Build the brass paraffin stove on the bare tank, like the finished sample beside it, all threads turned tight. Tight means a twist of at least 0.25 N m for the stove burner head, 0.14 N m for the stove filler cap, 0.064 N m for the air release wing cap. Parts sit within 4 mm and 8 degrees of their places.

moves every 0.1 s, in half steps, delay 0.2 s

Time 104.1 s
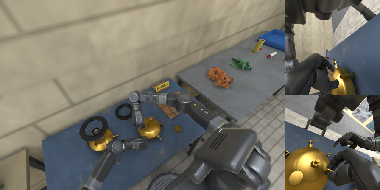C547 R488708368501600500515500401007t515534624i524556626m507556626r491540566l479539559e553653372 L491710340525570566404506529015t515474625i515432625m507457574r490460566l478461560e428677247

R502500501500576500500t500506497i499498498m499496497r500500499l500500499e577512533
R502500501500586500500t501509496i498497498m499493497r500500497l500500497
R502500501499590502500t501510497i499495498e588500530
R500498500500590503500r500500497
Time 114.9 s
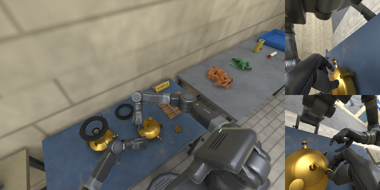C547 R487708367500600500494500400004t515536624i524555626m507556625r490540566l478539560e560655375 L491710340525570567404506529015t515474625i515432625m507457574r490460566l478461560e428678247

R502500501500580500500t501509496i499497498m499496497r500500497l501500497e580504527
R502498501500586500500t502511496i499496498m500494497
R502498501500586500500r500500497l501501497
R501498498500586503500i499495498r500500497l501500497
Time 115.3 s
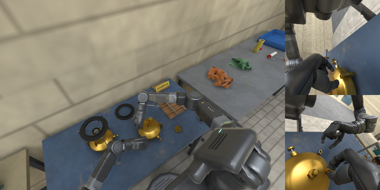C547 R487708367501600500448500415003t515537624i524554625m506556625r490540564l479539558e574656380 L491710340525570566404506529015t515474625i515432625m507457574r490460566l478461560e428678247

R501498498500586503500e558476513
R501498498499582502500t501509497r500500497l500500498
R501498498500580500500e529478507
R501498498500578500500r500501497l500500498
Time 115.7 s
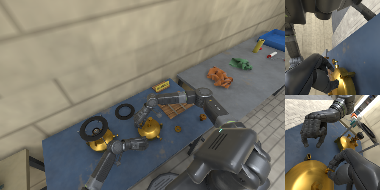C547 R487709367500600500408500460002t515537624i524553625m507556625r490540561l479539555e586652383 L491710340525570567404506529015t515474625i515432625m507457574r490460566l478461560e428677247

R500498500500578500500
R502498501500582500500l500501498
R502498501500586500500
R500498500500588500500r499501499
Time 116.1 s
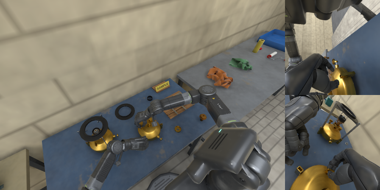C547 R487709367500600499401500514002t515537624i524553625m507556625r490541558l479540553e587652383 L491710340525570566404506529015t515474625i515432625m507457574r490460566l478461560e428678247

R500498500501588498500
R500498500501588498500l500501499
R500498500501586498500r500501499
R502498501501586498500e428514476
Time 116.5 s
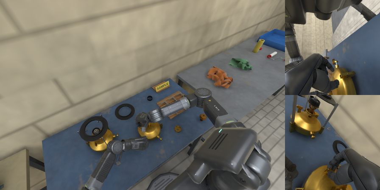C547 R488709367500600499428500569002t515537624i524553625m507555625r490542557l478541552e578657380 L491710340525570566404506529015t515474625i515432625m507457574r490460566l478461560e428678247

R503498500501586498500
R501498498501576498500e432508472
R501498498500562497500e446494479
R501496498498538499500
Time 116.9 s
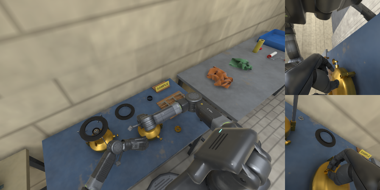C547 R488709368499600500473500596002t515537624i524553625m507555625r490542556l478542551e567660377 L491710340525570567404506529015t515474625i515432625m507457574r490460566l478461560e428677247

R501496498500516500500e483490495
hold
hold
hold
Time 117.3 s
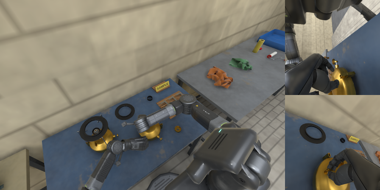C547 R488709367499600500503500600002t514537624i524553625m507555625r490542556l478542551e560659374 L491710340525570566404506529015t515474625i515432625m507457574r490460566l478461560e428678247

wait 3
R500494500
Rt503510497i499496499m499494497r500501500
hold
hold
R501492498t501506498i499498499m500496498e499488502
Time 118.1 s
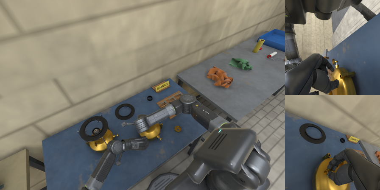C547 R488708367500600500502500600002t515537624i524553625m507555625r490542556l478542551e560658374 L491710340525570566404506529015t515474625i515432625m507457574r490460566l478461560e428678247

R500486497t500501500i500499500m500499500e492478501
R500482497t500499500i500501500m500501500e493474502
R501484498498496499500t500498500i500501500m500502500e500476506
R501488498498476499500t500497500i500502500m500502500e518478513
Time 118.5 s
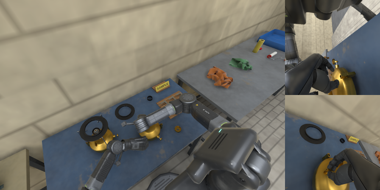C547 R487707367499600500502500600003t515537624i524554625m507556625r490543556l478542551e559656374 L491710340525570567404506529015t515474625i515432625m507457574r490460566l478461560e428677247

R503494500500450500500t500494500i500508500m500506500r500499502l500499501e540482521
R503496500500422500500t500493500i500510500m500508500r500497504l501497503
R503500500500402500500t500495500r500497504l501498505
R501498498500394500500i500505500r500499505
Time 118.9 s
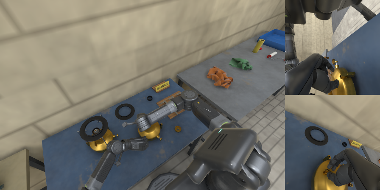C547 R487705367500600500485500599009t515534624i524557625m507559625r490543556l478541551e562652377 L491710340525570567404506529015t515474625i515432625m507457574r490460566l478461560e428678247

R501500498500394500500r500500504l500500502
R501500498499396502500r500499503l500500502
R501500498499402502500r500500502
R501498498499410502500r500500502l500500502
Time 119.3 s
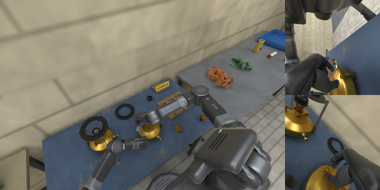C547 R487705367501600500418501557022t515529624i524565625m507565625r490540563l478539556e582649383 L491710340525570567404506529015t515474625i515432625m507457574r490460566l478461560e428678247

R500498500499418502500r500500502
R500498500499422502500r500500502l501500502
R500500500499424502500
R500498500499424502500
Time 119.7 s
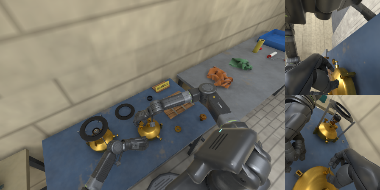C547 R487705367501600500400501504022t515528624i524565625m507565625r490540565l478539558e587647384 L491710340525570567404506529015t515474625i515432625m507457574r490460566l478461560e428678247

R501500498500418500500e467548489
R501500498500408500500
R503504497500398500500
R500506497499394502500
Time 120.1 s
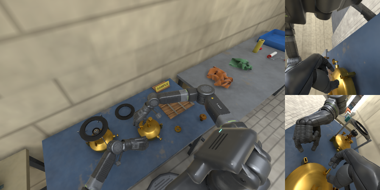C547 R487704367501600500413501451022t515528624i524565625m507565625r490540566l479539559e584651383 L491710340525570566404506529015t515474625i515432625m507457574r490460566l478461560e428678247

R501512496500396500500t500503500i500496500m500496500
R503514497500412500500t500504500i500495500m500495500
R503512500502434501500i500495500m500495500
R503506500502466501500t500503500i500495500m500495500
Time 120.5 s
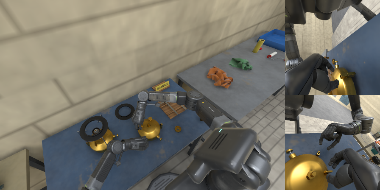C547 R487707366500600499475499403019t515530624i524564625m507563625r490540566l479539559e562656376 L491710340525571566404506529015t515474625i515432625m507457574r490460566l478461560e428678247

R503502500503488500500t500503500i500495500m500495500
Ri500495500m500495500
R500500500500506500500t500503501i500495500m500495500
R500500500500526500500t500503501i500494500m500495500
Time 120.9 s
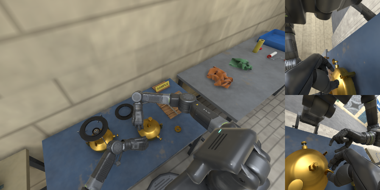C547 R487708367500600500497500400010t515533624i524558626m507558625r490540566l479539559e558656374 L491710340525570567404506529015t515474625i515432625m507457574r490460566l478461560e428678247

R500500500500546500500t500504500m499500500e547502520
R503500500500566500500t500504499i499499499m499498499
R502500501500580500500t501508497i499498498m499496497r500500498l500500499
R502500501500586500500t502511496i499497498m499492496r500500497l500500497
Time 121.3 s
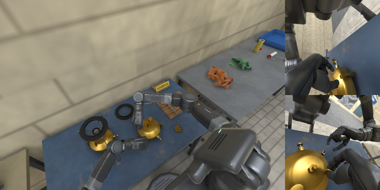C547 R487708367500600500475500403004t515535625i524552626m507555626r490540566l479539559e566657377 L491710340525570567404506529015t515474625i515432625m507457574r490460566l478461560e428677247

R503498500500586500500t502511496i499496498e575494521
R503498500499586502500i499494498r500500497l501500497
R503498500500584503500m500493497r500500497l501501498
R503498500502584501500r500500497l501501498
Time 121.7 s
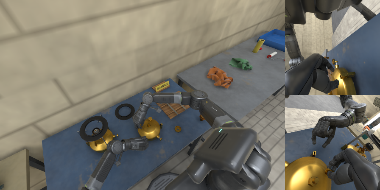C547 R487708367501600500424501435002t515537624i524553625m506554625r490540563l479539557e581657381 L491710340525570566404506529015t515474625i515432625m507457574r490460566l478461560e428678247

R501498498500582500500i498495498r500500497l500500498e529494504
R501498498500582500500
R500498500500584500500r500501497l500500498
R500498500502586501500
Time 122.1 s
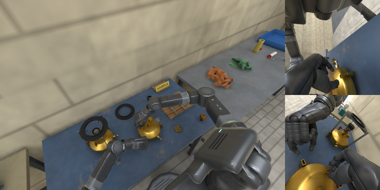C547 R487708367500600499401500488002t515536624i524552625m506554625r491540560l479540554e588655382 L491710340525570567404506529015t515474625i515432625m507457574r490460566l478461560e428677247

R500498500503586500500
R500498500501588498500r499501498l500501499
R500498500500588500500
R500496500501586498500
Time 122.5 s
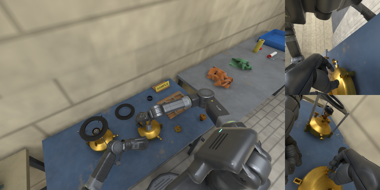C547 R487708367500600499408500539002t515536624i523552625m506554625r491541558l479540552e586657382 L491710340525570566404506529015t515474625i515432625m507457574r490460566l478461560e428677247

R501496498501586498500e426508481
R501498498501588498500t502511496r500502499l500501499
R501498498501584498500e425504474
R501498498501574498500i500498499e433494476
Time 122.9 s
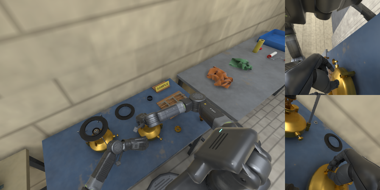C547 R487708367499600499448501586002t514536624i523552625m506555626r490541556l479541551e574662378 L491710340525571566404506529015t515474625i515432625m507457574r490460566l478461560e428677247

R501496498501558498500e445476484
R501498498501534498500t505512497i500500501
hold
Rt507512497i499498499m499490496
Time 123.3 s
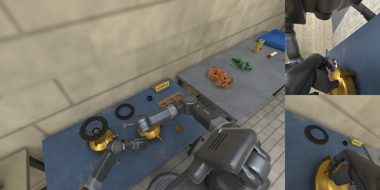C547 R487708367499600500500500600003t511536624i523550624m507557626r490543556l478542551e560660374 L491710340525570566404506529015t515474625i515432625m507457574r490460566l478461560e428678247

R501498498
Rt505508498i500498499m499492497
R503494497t501503499i500500501m500497499e496486502
R504488495t500499500i500501501m500501500e495478503
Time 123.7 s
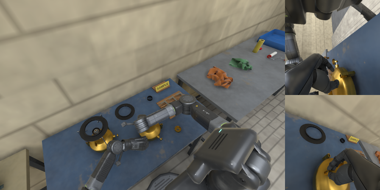C547 R487708367499600500502500600003t512536624i523550624m507557627r490543556l478542551e560660374 L491710340525570566404506529015t515474625i515432625m507457574r490460566l478461560e428678247

R504484495t500499500i500502501e495476503
R503482497500496500500t500498500i500502500m500501499e500476506
R503486500498476499500t500497500i500503500m500501499e518476513
R503492500500450500500t500494500i500508500m500505499r500499501l500499501e540480521
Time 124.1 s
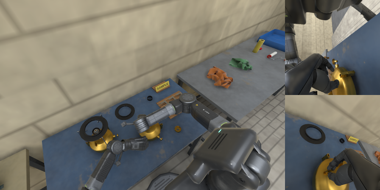C547 R488706367499600500502500600006t512535624i523551625m507560627r490543556l478542551e559656374 L491710340525570567404506529015t515474625i515432625m507457574r490460566l478461560e428678247

R502498501500422500500t502493500i500513500m500507499r500499502l501497503e567486530
R500500500500402500500t503496500r500498506l500499504
R501498498500394500500i501507500m499502499r500499504l500499503
R501498498500392500500r500497504l501500506
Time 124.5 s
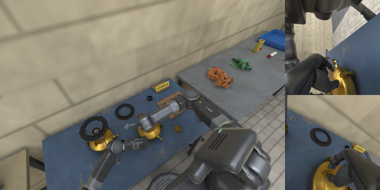C547 R487705367500600500470500596017t512530624i523559625m507564626r490542557l478541552e566652378 L491710340525570567404506529015t515474625i515432625m507457574r490460566l478461560e428678247

R501498498499396502500r500498504l501499504
R501498498499402502500l501500504
R500498500499408502500l500500502
R500498500499416502500r500501501e520480504
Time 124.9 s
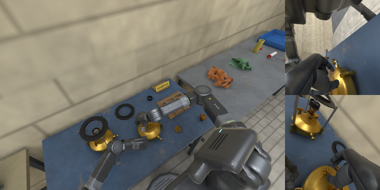C547 R488705366501600500409501542023t514528624i524566625m506566625r490539563l479539558e585649383 L491710340525570567404506529015t515474625i515432625m507457574r490460566l478461560e428678247

R500498500499424502500r500501501
R502498501499426502500r500501501
R500498500499424502500r500501501
R500500500500418500500
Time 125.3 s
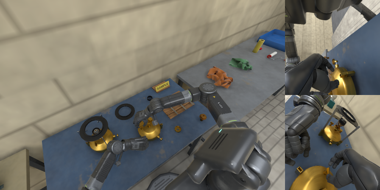C547 R488705366501600500401501484023t514528624i524566625m506566625r490540565l479539560e587647383 L491710340525570566404506529015t515474625i515432625m507457574r490460566l478461560e428678247

R500500497500410500500
R501502496500402500500
R503506497499396502500
R501510498499396502500t501503500i500497500m500497500
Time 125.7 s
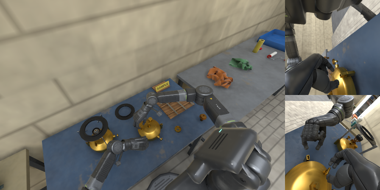C547 R488705366501600500427501431023t514528624i524566625m506566625r490540566l479539560e577653381 L491710340525570566404506529015t515474625i515432625m507457574r490460566l478461560e428678247

R501514498500410500500t501505500i500495500m500496500
R501514498502430501500i500495500m500496500
R503508500503462500500t500504500i500495500m500496500
Rt500504500i500495500m500495500
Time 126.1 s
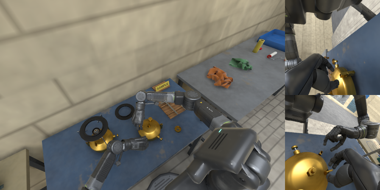C547 R488707366500600499480499402018t515530624i524563625m506563625r490540566l479539560e563655376 L491710340525571566404506529015t515474625i515432625m507457574r490460566l478461560e428678247

Rt500504500i500495500
R503500500500502500500t500504500i500494500m500501500
R502500501500510500500t500499500i500494500m500501499
R502500501500518500500t500501500i500497500m500498499
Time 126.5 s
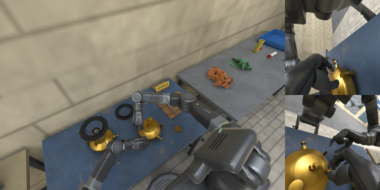C547 R488708366500600500497500400009t515534624i524557626m506560626r490540566l479539560e558655374 L491710340525570567404506529015t515474625i515432625m507457574r490460566l478461560e428678247

R503500500500528500500t501506498i499499498m500494498l500500499e528498514
R501500498500534500500t501511497i498498498m500492498r500500497l500500497
R503500500500536500500t502513496i499497498m500492497l501500497
R503500500500536500500t503513496i499497499m500491497r500500497
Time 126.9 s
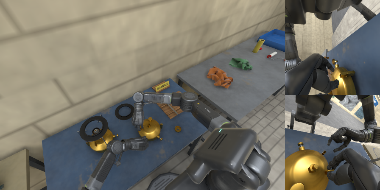C547 R488708366500600500482500402007t514535624i523552625m506561626r490540566l478539559e563655376 L491710340525570567404506529015t515474625i515432625m507457574r490460566l478461560e428678247

R503500500500530500500m499490496r500500497l501501498
R503500500500524500500l501501498
Rr500500497l500500498
Rt505512496r500500497l500500498
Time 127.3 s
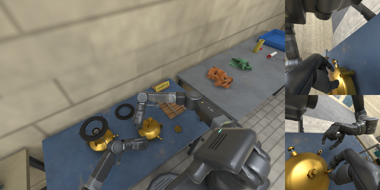C547 R488708366501600500462500407005t513536624i523551624m507561626r490540562l479540556e568656378 L491710340525570566404506529015t515474625i515432625m507457574r490460566l478461560e428678247

hold
Rr500501497l500501498
R501498498500502500500t504508497i500498499m500493497r500500499l500500499
R503494497t501502500i500499500m500498500r500500501l500500501
R504488495t500499500i500501500m500501500
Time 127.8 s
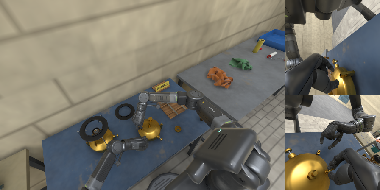C547 R488708366501600500457500410004t513537624i523551624m506561626r490541558l479540553e570656379 L491710340525570566404506529015t515474625i515432625m507457574r490460566l478461560e428678247

R503482497t500499500i500502500m500502500
R501482498502496501500t501499500i500502500
R501488498502478501500t501498500i500503500m500502500
R501492498500460500500t501494500i500510501m500505500r500500502l500500502
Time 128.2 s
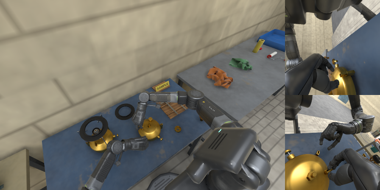C547 R488706366501600500457500410008t512535624i523552624m506562626r491540559l478540554e570655379 L491710340525570566404506529015t515474625i515432625m507457574r490460566l478461560e428678247

R501496498500440500500t501494500i500511501m500503499r500500503l500499504e441488480
R501500498500428500500t502496500i501509501m500501499r500500504
R501506498500422500500r499501503l501499503
R501512498500424500500t501505500i501497500m501496500r500500504l501500502
